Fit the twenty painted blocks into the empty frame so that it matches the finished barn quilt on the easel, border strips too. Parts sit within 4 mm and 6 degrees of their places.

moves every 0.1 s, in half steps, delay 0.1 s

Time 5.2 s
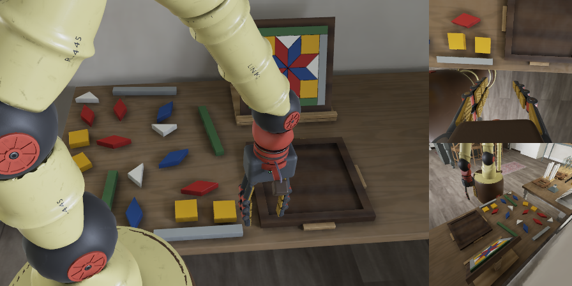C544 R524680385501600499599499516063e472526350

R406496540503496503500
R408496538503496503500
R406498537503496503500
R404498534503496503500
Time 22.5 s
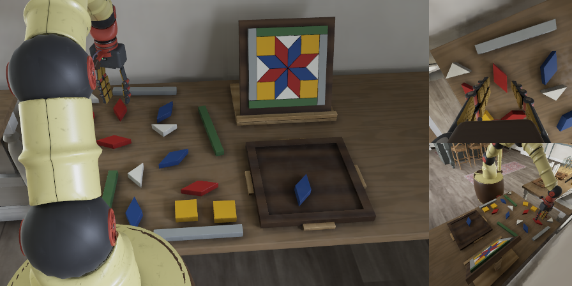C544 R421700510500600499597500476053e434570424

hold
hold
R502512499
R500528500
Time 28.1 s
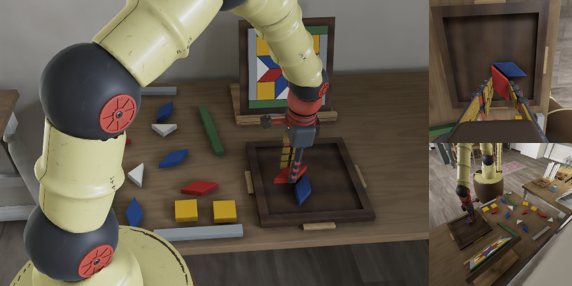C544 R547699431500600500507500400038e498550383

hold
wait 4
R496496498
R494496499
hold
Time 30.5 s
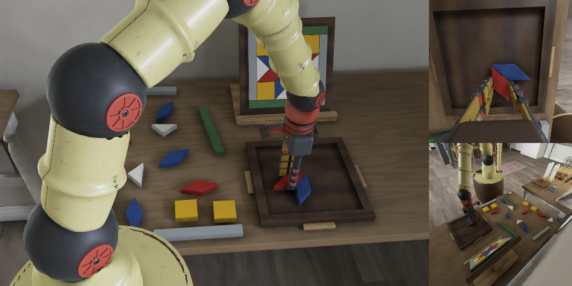C544 R548706431501600500508500400038e500554385

R499496498
hold
hold
hold
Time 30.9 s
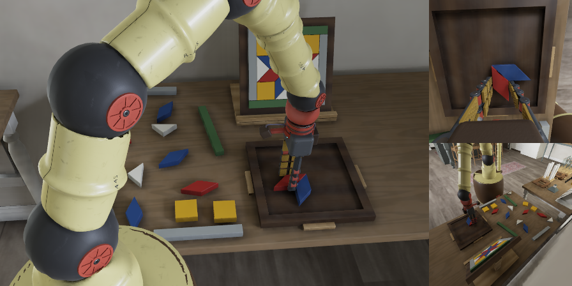C544 R548706431501600500508500400044e501554385

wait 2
R499486498
R496476498
R486468501
R471466505500498500509
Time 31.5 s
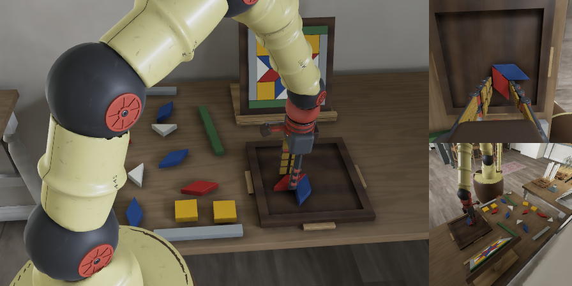C544 R548704432501600500508500400044e500553384

R447470514500496500500
R427478521500494500500
R412488525498494501500
R406494527500494503500
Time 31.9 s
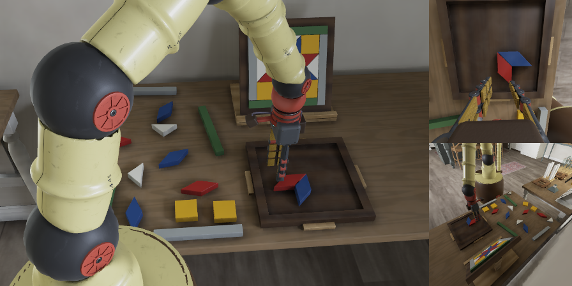C544 R537699434501600500511500401044e492548384

R405496528501494502500
R403498527501494502500
R403496527501494502500
R400498526500494503500
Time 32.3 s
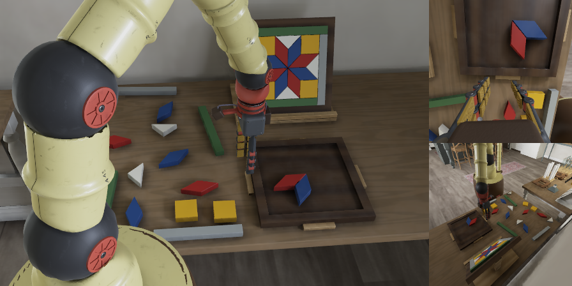C544 R517698441501600500515500401053e482545387

R402496528501494502500
R403498527501494502500
R403500527500494503500
R403502529500494503500
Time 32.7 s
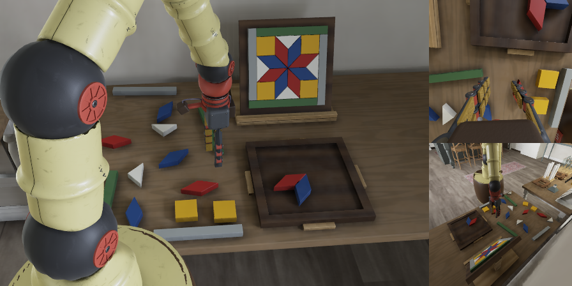C544 R496698447501600500520500402053e471543390

R406504527501492502500
R412504525501492502500
R428504519
R446502516500496503500
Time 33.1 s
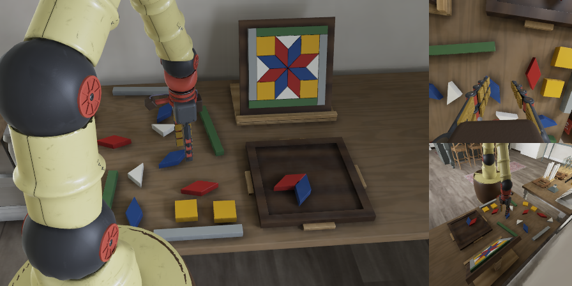C544 R478699453501600500524500403053e462544394

R468500508
R485498504
hold
hold
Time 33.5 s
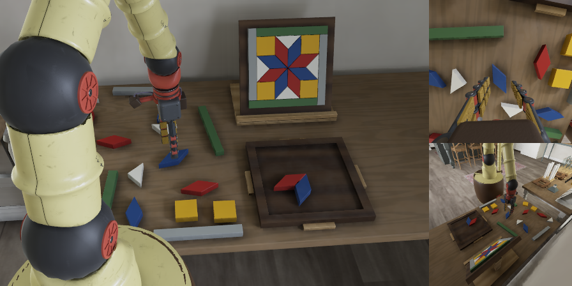C544 R468700456500600499527499404053e458545396

R500498497
hold
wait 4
R502498499
hold
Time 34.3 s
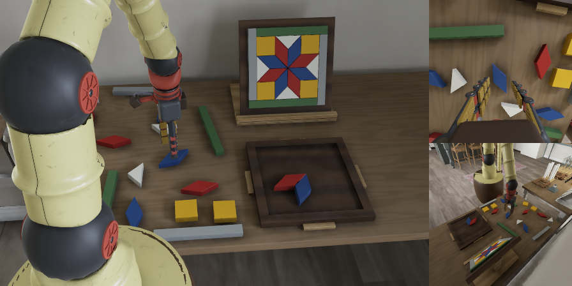C544 R468700456500600500527500404053e458545396

hold
hold
R500512500
R498526501
R497536500
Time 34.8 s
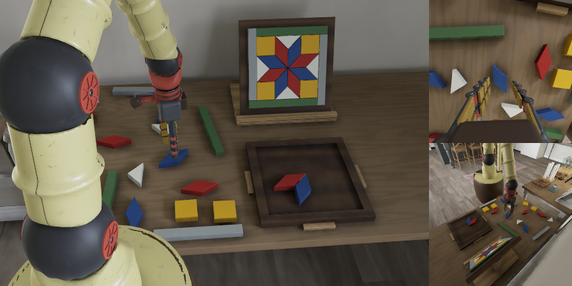C544 R468701456500600500527500404053e458546397

R498534501
R499522498
R499508498
hold
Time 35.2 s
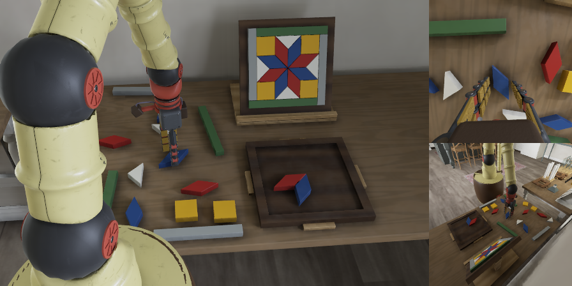C544 R468709456500600499527499404053e459550401

R500498497
R502498499502500499479
hold
R499496498
